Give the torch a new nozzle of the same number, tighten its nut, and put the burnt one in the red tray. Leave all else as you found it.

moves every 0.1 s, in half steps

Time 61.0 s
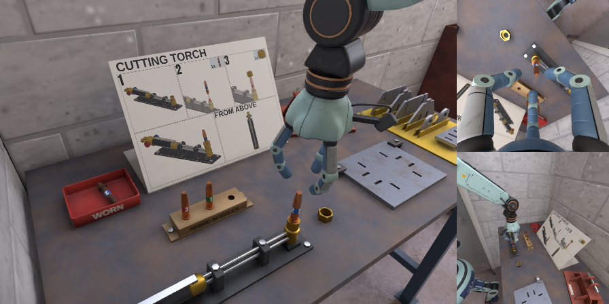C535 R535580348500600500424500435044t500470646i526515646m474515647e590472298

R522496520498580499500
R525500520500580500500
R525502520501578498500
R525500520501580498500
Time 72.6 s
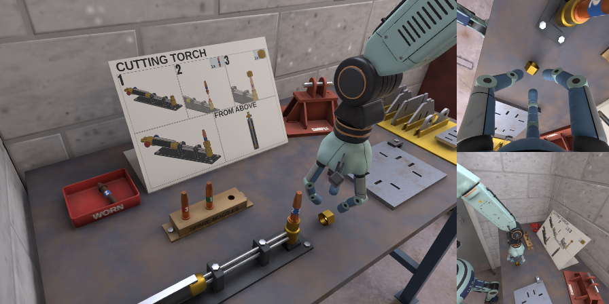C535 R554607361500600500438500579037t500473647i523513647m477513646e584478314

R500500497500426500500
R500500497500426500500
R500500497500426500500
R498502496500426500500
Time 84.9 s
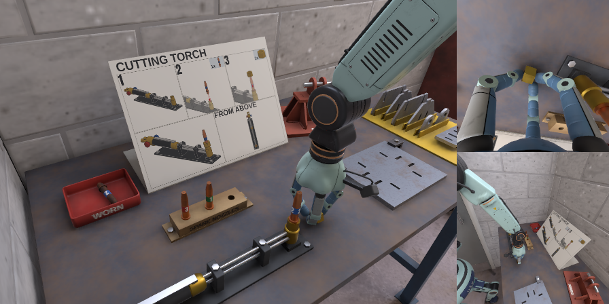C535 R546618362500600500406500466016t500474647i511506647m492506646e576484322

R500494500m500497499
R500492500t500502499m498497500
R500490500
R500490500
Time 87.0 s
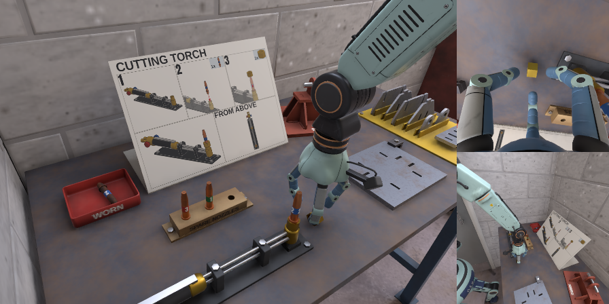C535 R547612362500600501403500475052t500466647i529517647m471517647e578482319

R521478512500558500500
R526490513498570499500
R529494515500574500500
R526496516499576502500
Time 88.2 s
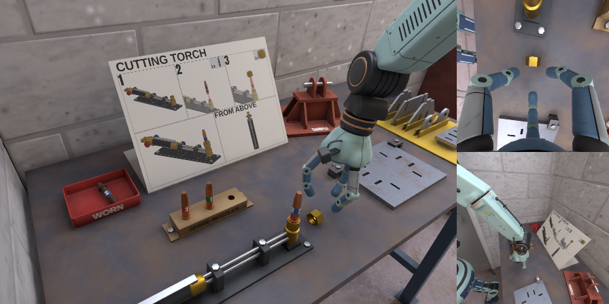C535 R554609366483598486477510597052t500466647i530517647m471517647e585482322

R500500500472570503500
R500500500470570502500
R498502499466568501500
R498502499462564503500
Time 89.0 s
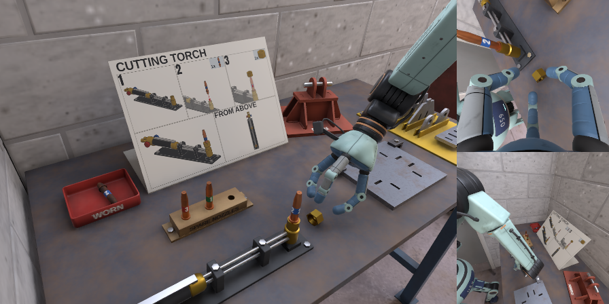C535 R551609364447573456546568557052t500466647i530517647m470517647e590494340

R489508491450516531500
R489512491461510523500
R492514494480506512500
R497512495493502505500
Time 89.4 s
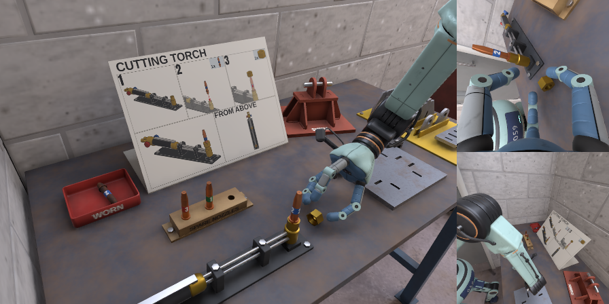C535 R549611362432547444537588530052t500466647i530517647m470517647e593507352

R498508496
hold
R500500500
hold
hold
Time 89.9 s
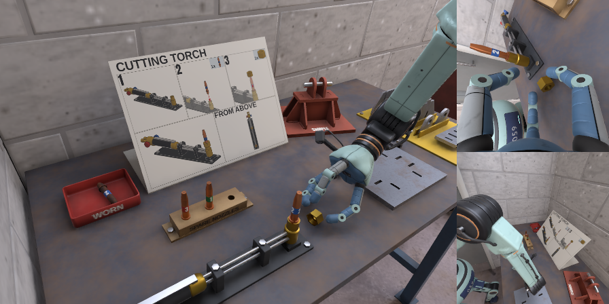C535 R549612361432547444536588530052t500466647i530517647m470517647e593508352

R500508500500502500500
R498516499
R500518497500502500500
R498516499
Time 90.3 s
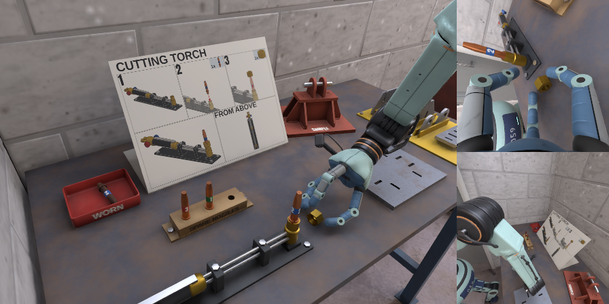C535 R548614361432547444537588530052t500466647i530517647m470517647e593509353

R498512499
R498510499
R498508499
R500508500
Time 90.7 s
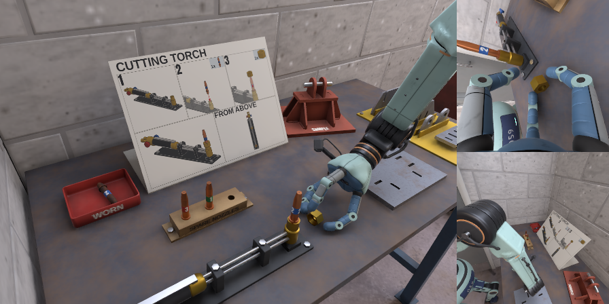C535 R548617361431547445537588529052t500466647i530517647m470517647e592511354

hold
R500502500500502500500
R500500500
hold
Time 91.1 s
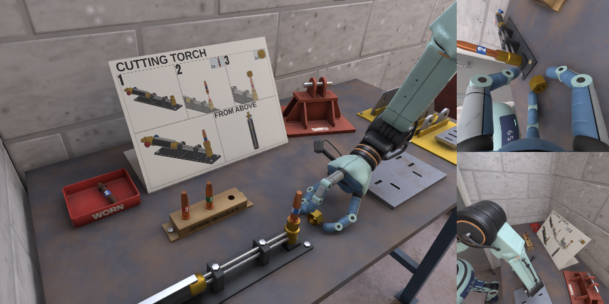C535 R548617361431547445537588529052t500466647i530517647m470517647e592511355

Ri495497500m505497500
Ri496498501m504498501
hold
Ri496498501m504498501
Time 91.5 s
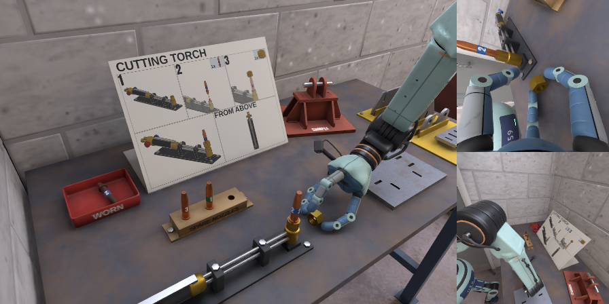C535 R548617361431547445537588529046t500466647i526515648m474515648e592511355

hold
Ri496498501m504498501
Ri496498501m504498501
Ri496498501
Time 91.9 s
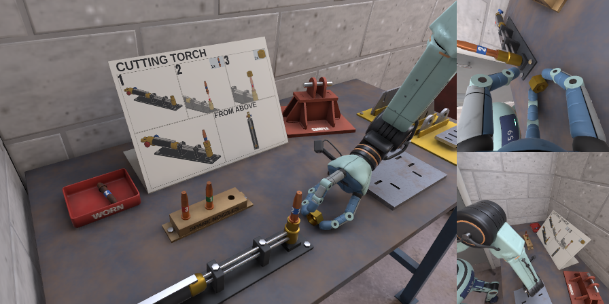C535 R548617361431547445537588529041t500466647i522513649m478513649e592511355

Ri495498500m504498500
Ri494497499m504497500
Ri494497499
Rm506498500
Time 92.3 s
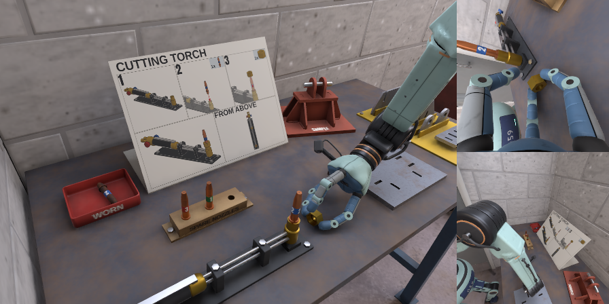C535 R548617361431547445537588529039t500466647i521511650m477511650e592511355

Ri495499499m506499499
R500498500
R500494500502500497500
R498490499506500492500
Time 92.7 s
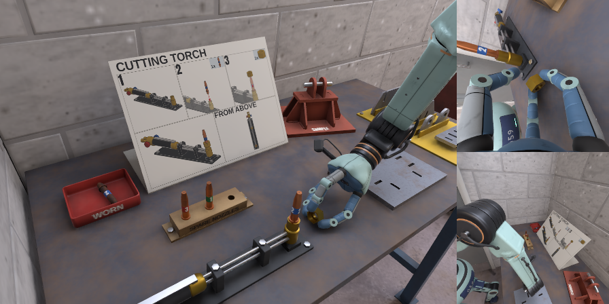C535 R548617361432549446539587530036t500466647i519511650m480511650e592510354

R498486499507500491500
R500488497506500492500m504499499
R498492499504500495500m504498499
hold
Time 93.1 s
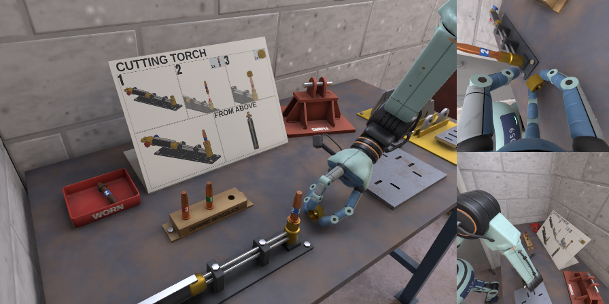C535 R548615361434554448543584534036t500466647i519511650m480511650e592505350

hold
hold
R505498504515498481500
R509498507531498461500
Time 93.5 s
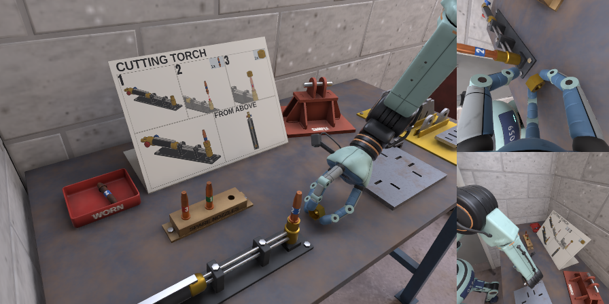C535 R549615362441565452550576540036t500466647i519511650m481510650e591503348

R509496507536500455500
R508498506536500455500
R506498505537500453500
R503498502536500455500
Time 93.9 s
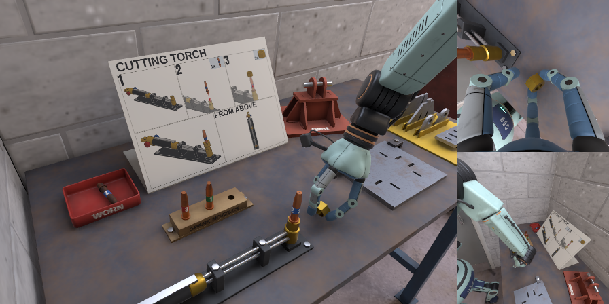C535 R551615363464588471569547555035t500466647i519511650m481510650e586489333

R500500500536498455500
R497502498536498455500
R495504496536500455500
R494504495535500456500
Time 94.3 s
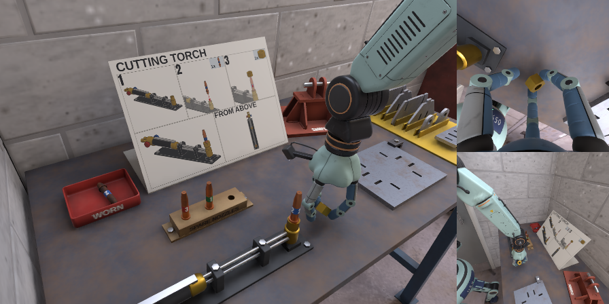C535 R552616363500600499578500562035t500466647i519511650m481510650e580483322

R492506497529500467500
R496508499521500476500
R500510500
R502510501501500498500
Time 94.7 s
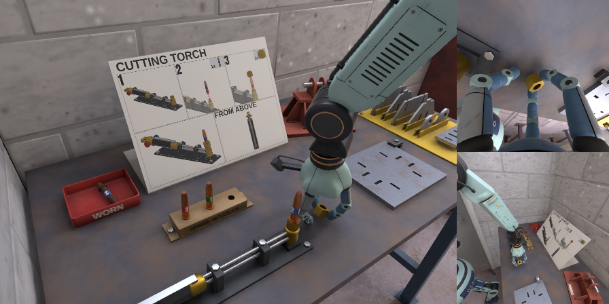C535 R551618364514598512577482561035t500466647i518510650m481510650e574484320

R500508500495500506500
R498506499490500510500
R500506497488500511500
R498506499490500513500
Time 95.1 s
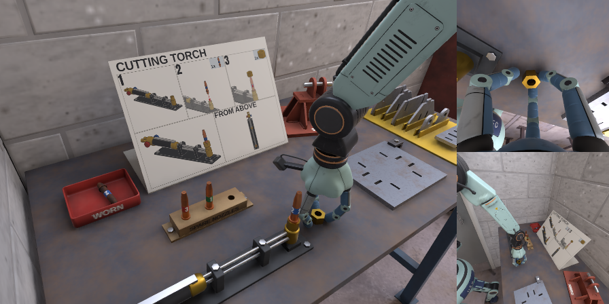C535 R551619363508599506578490562032t500466647i516510649m483509649e575485322

R500504500495500509500
R500500500
Rm501500500
Rm502499500
Rt500505500i509504498m491505498
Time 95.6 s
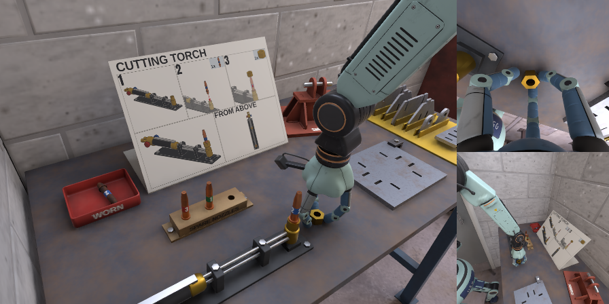C535 R551620363504600504578494562031t500466647i516510649m484509649e576484322

Rt500501500i512506498m486508497
hold
Ri507504499m492505499
Rm497502500
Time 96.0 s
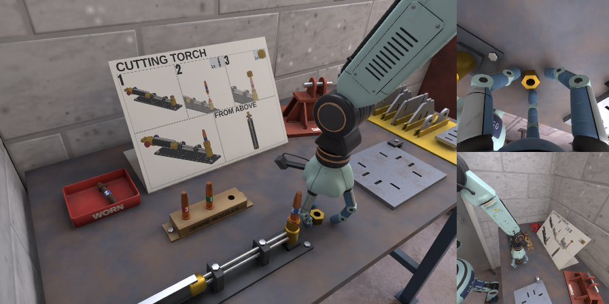C535 R551620363504600504578494562048t500467647i527516647m472516646e576484322

hold
hold
R500498500
hold
hold
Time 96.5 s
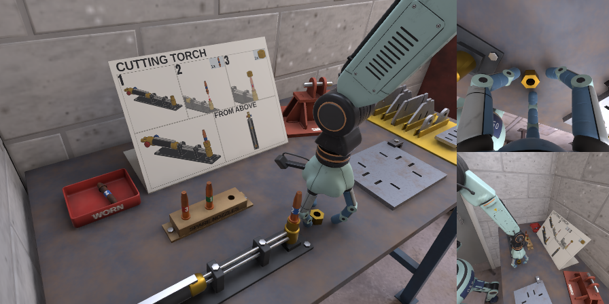C535 R551620363504600504578494562050t500467647i528516646m471517646e576484322

R500498500
R500490500498500503500
R500484500496500505500
R502480501496500505500
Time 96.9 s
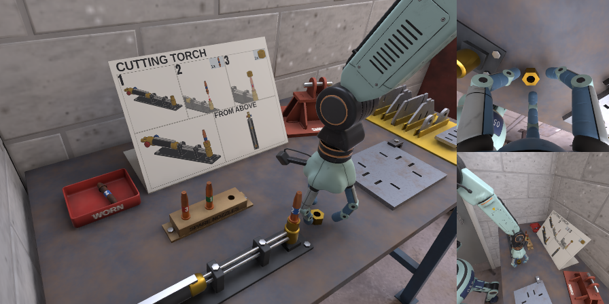C535 R550617363502600502578497562050t500467647i528516646m471517646e577483321

R503478502496500505500
R506484505
R508490506497500500500
R508494506
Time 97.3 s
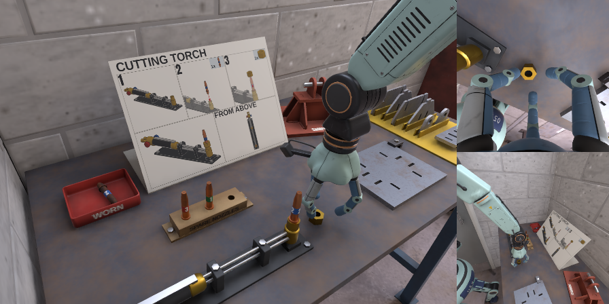C535 R552614364500600500578500563050t500467647i528516646m471517646e580482320

R508496506
R506498505
hold
hold
hold
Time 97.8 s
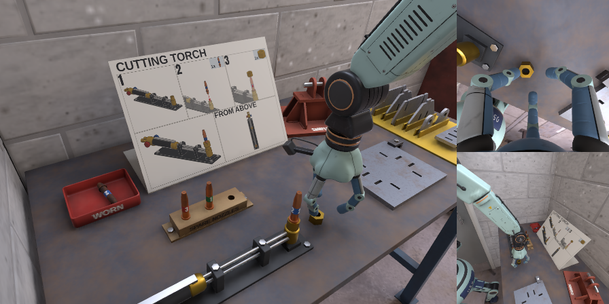C535 R553614365500600500578500563050t500467647i528516646m471517646e580482320

R489516491500498500500
R480532484502496501500
R483532489
R494524495
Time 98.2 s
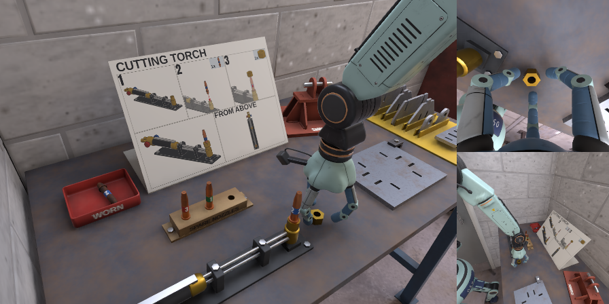C535 R550618363500600500577500564050t500467647i528516646m471517646e577484322

hold
hold
R500500500
hold
Rt500506500i495497500m505497500
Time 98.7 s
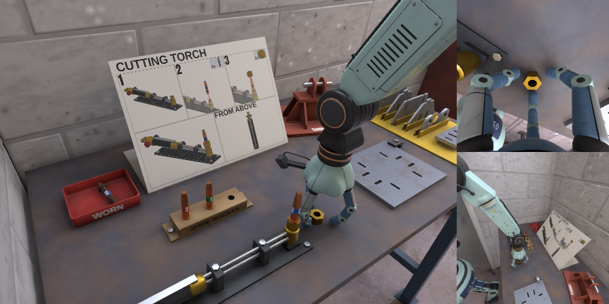C535 R550620363500600500577500564050t500467647i528516646m471517646e577485323

R501500498t500512500i490494500m510494500
Rt500512500i490494500m510494500
Rt500508500i490494500m510494500
Rt500505500i496497500m504497500
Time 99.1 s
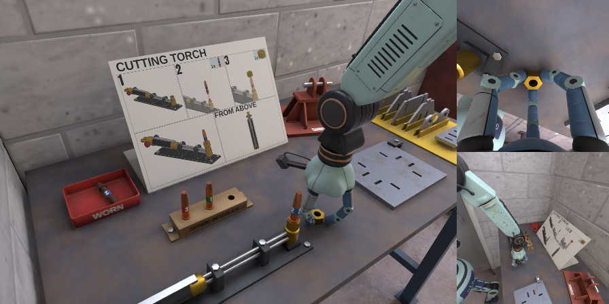C535 R550620362500600500577500564027t500479647i519511647m481511647e577485323

Rt500501500i500500499m504498500
Rt500504498i496498498m503498498
Rt500507497i491495496m508496496
Rt500508496i489493495m509495495
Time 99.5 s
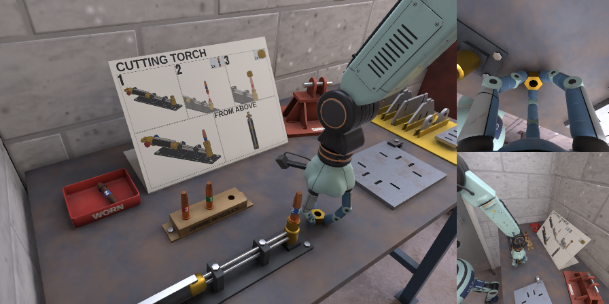C535 R550620362500600500577500564024t500481647i518511646m483510646e577485323

hold
R500496500500498500500i491494496
R500480500500488500500
R500462500500472500500
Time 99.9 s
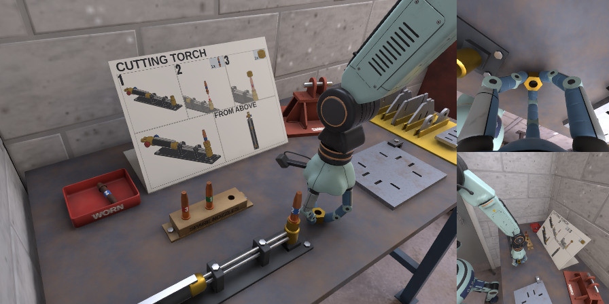C535 R550619362500600500576500565023t500481646i517510646m483509646e578484322

R500456500500450500500
R500458500498430499500
R500460500498422499500t500509496i489493494m510495495
R500460500500420500500t500510496i488492494m511494495
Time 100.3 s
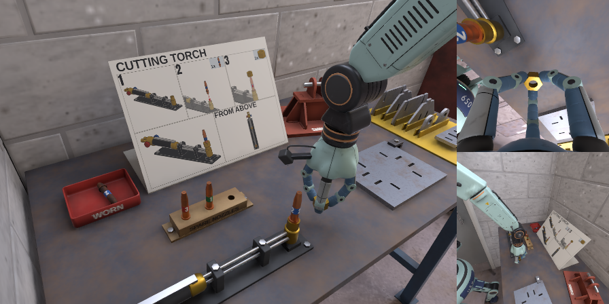C535 R550609362500600500535500594023t500481646i517510646m483509646e581479316

R500460500500422500500i487492493m512493494
R500460500500420500500
R500462500500420500500
R500460500498420499500m512494494
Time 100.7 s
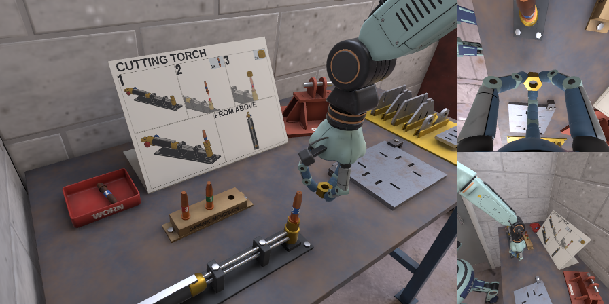C535 R550601362500600501483499599022t500481646i517510646m483509646e585476311

R499460502498418499500
R500462500500420500500
R500462500500422500500
R500460500500420500500
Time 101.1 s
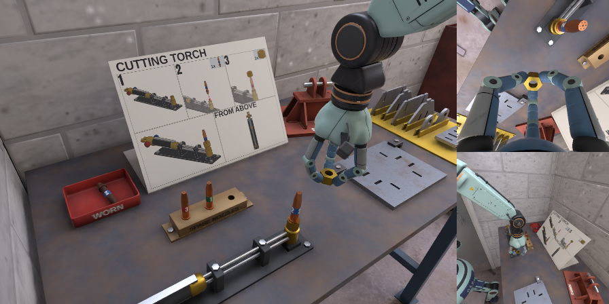C535 R550592362500600500430500571022t500481646i517510646m484509646e588474306

R497462500500418500500
R495468496500418500500
R492472494500420500500
R492476491501420498500
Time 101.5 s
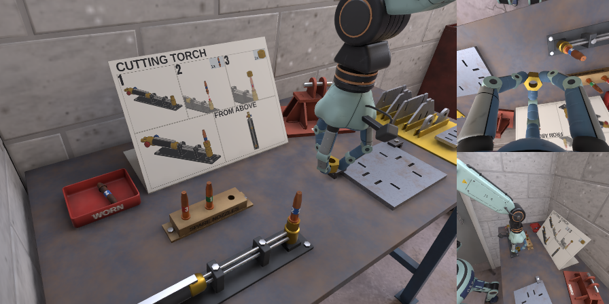C535 R549584361499600500400499510022t500481646i517510646m484509646e590473302

R489480488501420498500
R486484489498420499500
R483488486498422499500
R482492484500422500500
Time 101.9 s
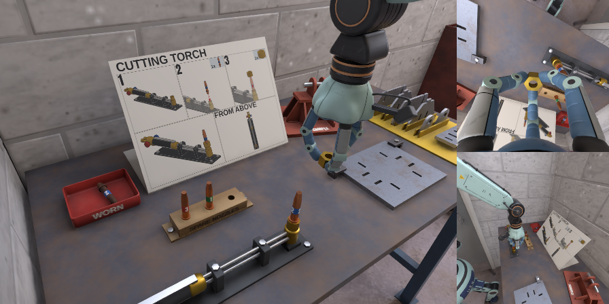C535 R546580359500600500413500451022t500481646i517510646m484509646e591472300

R482494481499420502500
R478496480499418502500
R478498480500420500500
R478500480500420500500
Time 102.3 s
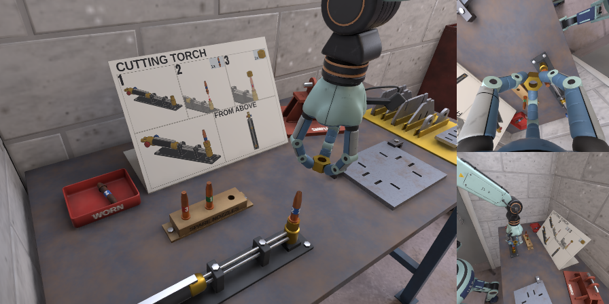C535 R542579354500600500457500410022t500481646i517510646m484509646e591472299

R478500480500420500500
R476500479500422500500
R477500477499420502500
R477500477499420502500
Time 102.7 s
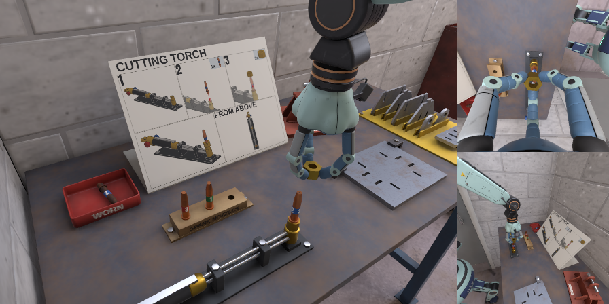C535 R537579350500600500509500400022t500481646i517510646m484509646e590472298

R478508480500422500500
R479516481500430500500
R487522487499456502500
R497524498
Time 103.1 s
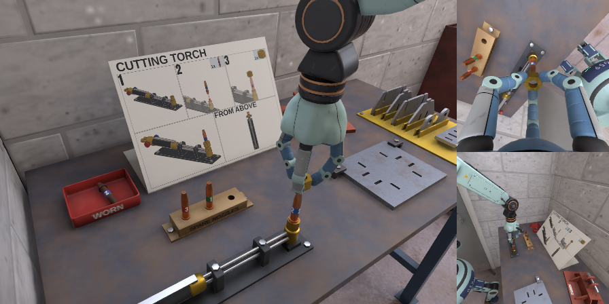C535 R532582346500600500561500421022t500481646i517510646m484509646e588472299

R502516501t500509496i490493495m510495495
Rt500507497i492494496m508496496
hold
hold
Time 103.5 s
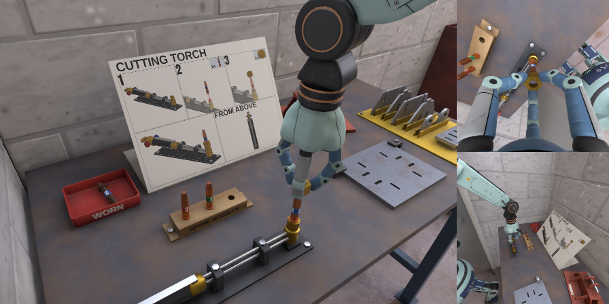C535 R532584346500600499561500421023t500481646i517510646m483510646e587472300

R500514500m508496497
R500528500
R500534500501500498500
R500534500
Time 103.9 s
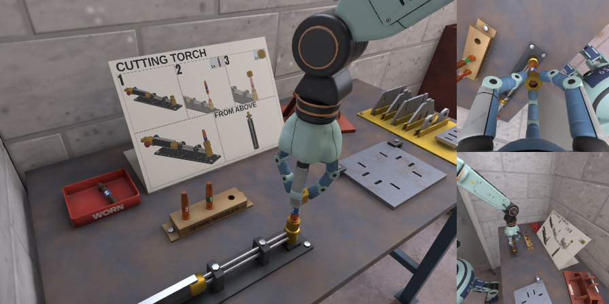C535 R532589346500600500561500421023t500481646i517510646m483510646e585473302

R500538500
R500540500
R500542500
R500538500
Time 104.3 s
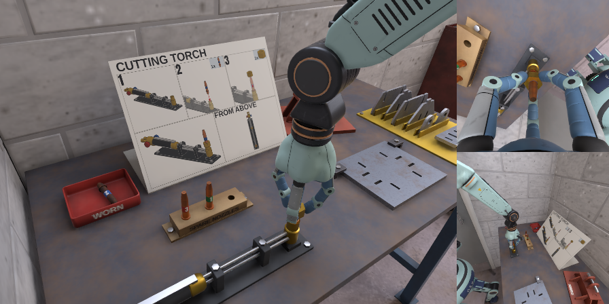C535 R532599346500600500561500421023t500481646i517510646m483510646e581476306

R500530500
R500520500
R501508498502510501500
R501502498502526501500
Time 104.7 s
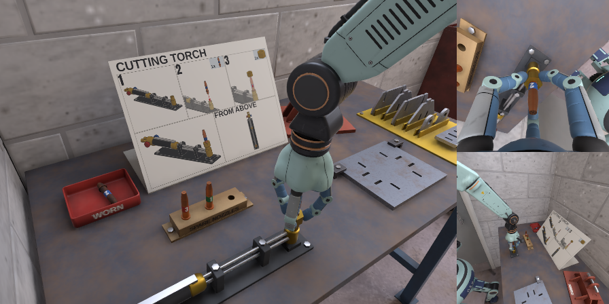C535 R532603346500600501556501417023t500481646i518509646m484510646e578477308

R500502500500560500500i490494496m508494496
R500502500500590500500
R500500500500604500500t500509496i489494495m509493495
R500500500499606502500t500510496i487494494m511493494
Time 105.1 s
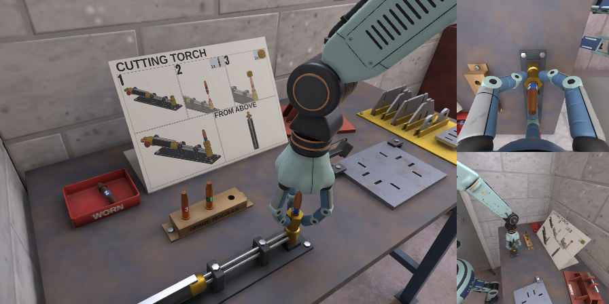C535 R532603346500600500493500400022t500481646i517509646m483509646e578477308

R500502500499606502500i487493494
R500500500500606500500
R500500500500604500500
R500502500500606500500
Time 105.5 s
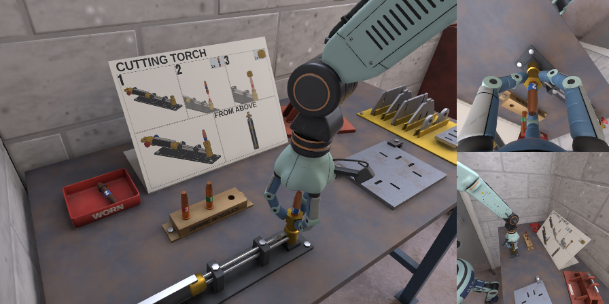C535 R532603346500600500423500436022t500481646i517509646m484509646e578477308

R500500500500606500500
R498500499500608500500
R498500499499606502500
R500500500499606502500
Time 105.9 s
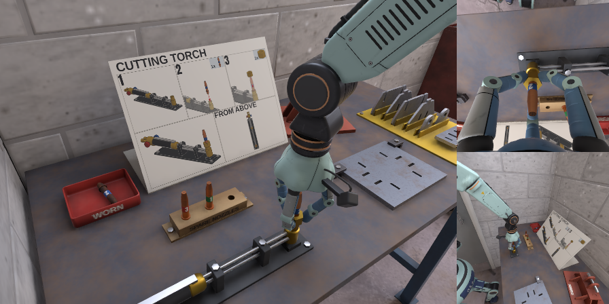C535 R532603346500600500401500512022t500481646i517509646m483509646e578477308

R500500500500606500500
R500500500500606500500
R500500500500606500500
R500500500500608500500
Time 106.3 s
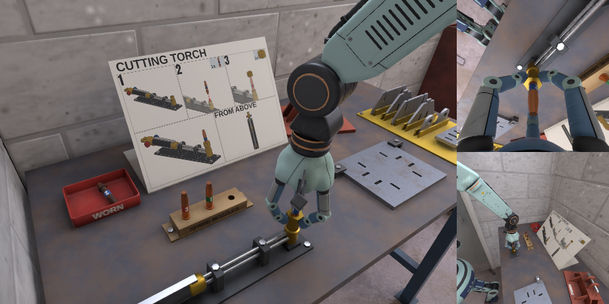C535 R532603346500600500440500580022t500481646i517509646m483509646e578477308

R498500499500606500500
R500500500500604500500
R500500500502608501500
R500500500502606501500
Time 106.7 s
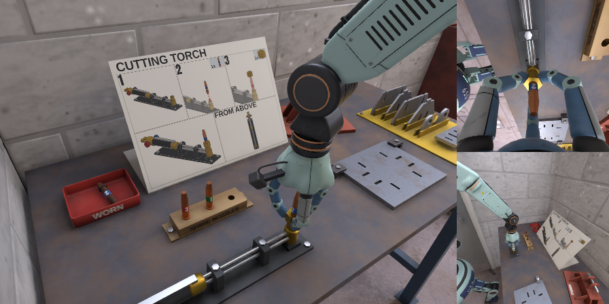C535 R532603346500600501517500599022t500481646i517509646m483509646e578477308

R500500500500606500500
R500500500500604500500
R500500500500606500500
R500500500500606500500
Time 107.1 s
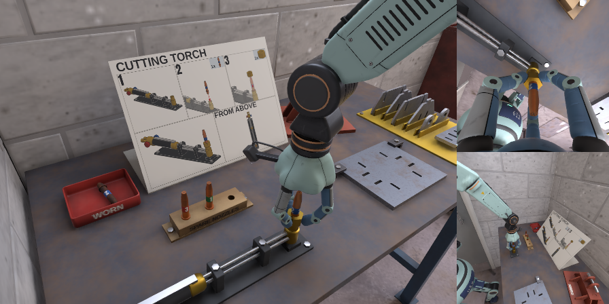C535 R532603346500600500583500556022t500481646i517509646m483509646e578477308

R500500500500608500500
R500500500500604500500
R500500500500604500500
R500500500500598500500i487494494m511492494
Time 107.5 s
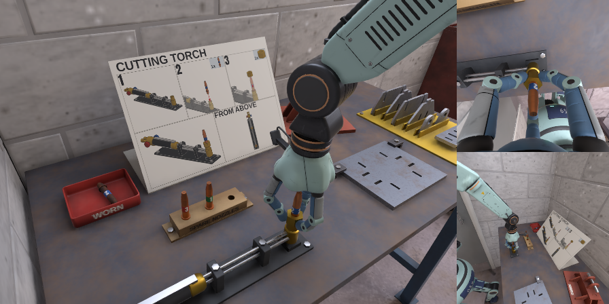C535 R532603346500600500598500480022t500481646i517509646m483509646e578477308

R500500500500562500500
R500500500500520500500
Rt500509496i489495495m509494495
Rt500507497i492496496m507495496
Rt500505497i494497497m506496497
R500502500500498500500t500502499i498499499m502499499
